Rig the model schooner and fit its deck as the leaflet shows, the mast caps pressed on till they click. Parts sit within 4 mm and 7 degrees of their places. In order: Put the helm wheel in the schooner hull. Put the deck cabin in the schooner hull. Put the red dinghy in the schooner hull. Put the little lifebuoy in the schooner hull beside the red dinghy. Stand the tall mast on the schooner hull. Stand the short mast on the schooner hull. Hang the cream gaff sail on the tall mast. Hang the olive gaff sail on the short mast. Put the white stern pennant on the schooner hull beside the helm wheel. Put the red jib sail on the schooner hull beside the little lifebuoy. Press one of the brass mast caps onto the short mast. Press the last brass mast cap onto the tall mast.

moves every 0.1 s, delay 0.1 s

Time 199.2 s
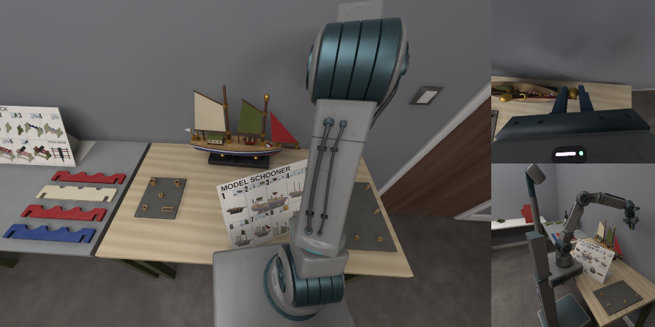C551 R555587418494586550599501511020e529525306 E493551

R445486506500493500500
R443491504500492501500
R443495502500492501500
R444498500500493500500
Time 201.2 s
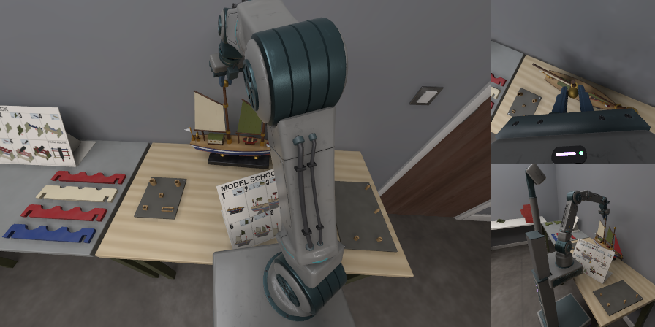C551 R478587412479586546592502540020e510525300 E493551

hold
hold
R497500505
R495502511
R494505513500501501500
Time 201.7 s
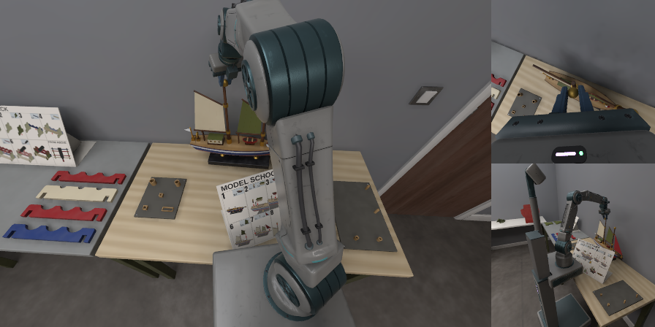C551 R477587414479586546592501540020e509526302 E493551

R495507512
R497506506
R499505502
R500506500
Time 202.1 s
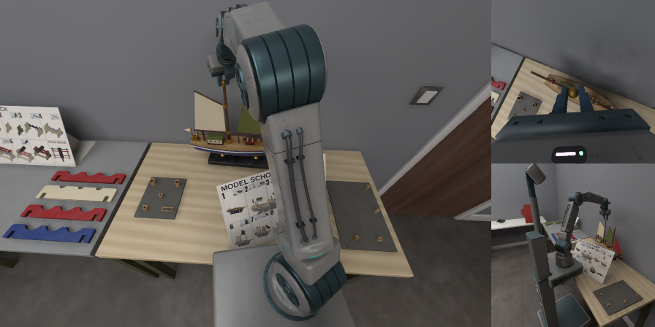C551 R475590417478586546592502539020e508528305 E493551

R501507500
R501508500
R500508500
R500510499
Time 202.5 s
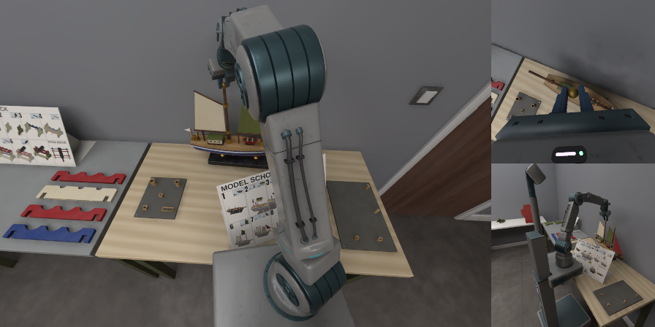C551 R476592417478586547592502539020e508528305 E493551

R499513500
hold
hold
R500508501
R500505501
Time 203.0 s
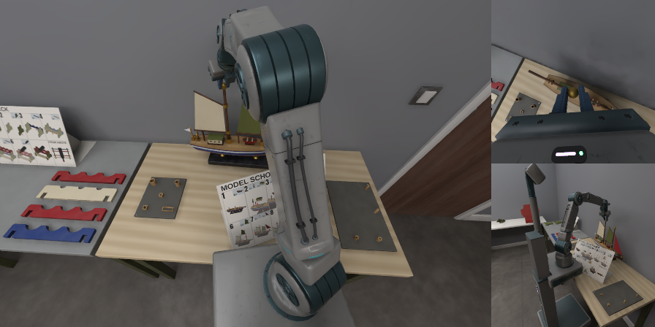C551 R475592418478585548592502539020e508528305 E493551

R499501501
R499497500
hold
hold
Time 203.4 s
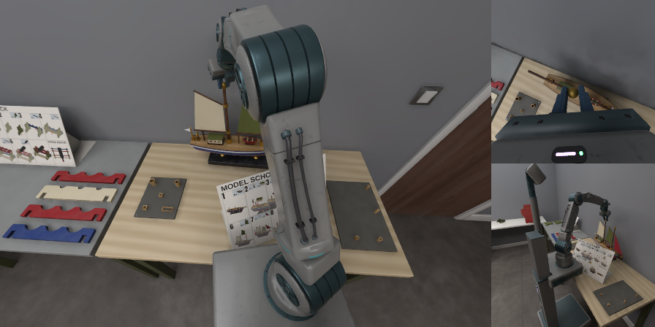C551 R476592417478586546592502539020e508528305 E493551

hold
R500499500
hold
R500500500
R500502499500500500513
hold
